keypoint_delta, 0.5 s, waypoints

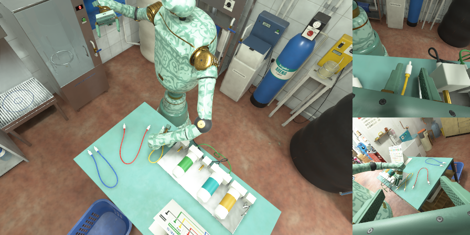R -329 751 1020, 24 31 -92, -95 29 -15, 110. L 103 1126 555, 63 58 51, 63 0 -78, 33. Base. Camera 1186, 8 85 52, 100 -9 0

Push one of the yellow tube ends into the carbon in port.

R500500500 L512523514498502497507501491 B500500500
